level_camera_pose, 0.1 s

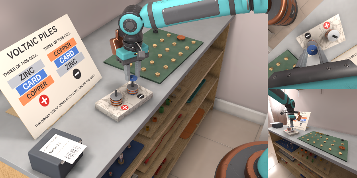R 0 670 1001, 0 100 0, -83 0 -55, 34. Camera 775, 0 59 81, 100 -1 0
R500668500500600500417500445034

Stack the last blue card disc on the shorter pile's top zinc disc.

R500671500500600500417500445000
